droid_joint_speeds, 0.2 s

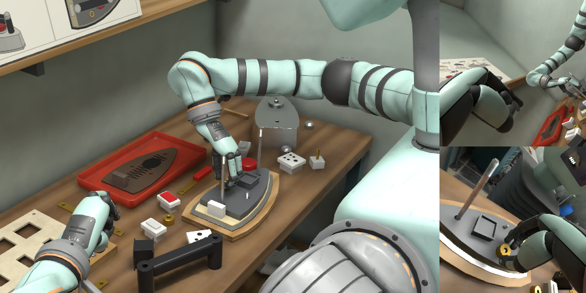R joints 74 50 -54 81 -122 138 18, 485 -190 53, 0 0 -100, -94 35 0, 19, tips 11 24 104, 21 56 105, 5 55 105. L joints 33 79 -35 125 13 24 47, 451 131 166, 33 -78 -53, -20 48 -85, 0, tips 18 -37 67, 15 -39 104, 5 -37 62. Torso joints 173. Base. Camera -43 596 650, 50 -72 -49, -82 -58 3

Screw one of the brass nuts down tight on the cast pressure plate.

[0.95, -0.09, -1.46, -0.03, -0.09, 0.29, -2.11, 0.73, 0.001, -0.005, 0.000, 0.000, 0.000, 0.000, 0.000, 0.000, 0.000, -0.01, 0.00, 0.01, 0.00, 0.00, 0.00, 0.00, 1.00, 0.000, 0.000, 0.000, 0.000, 0.000, 0.000, 0.000, 0.000, 0.000, 0.000, 0.000, 0.000, 0.00]
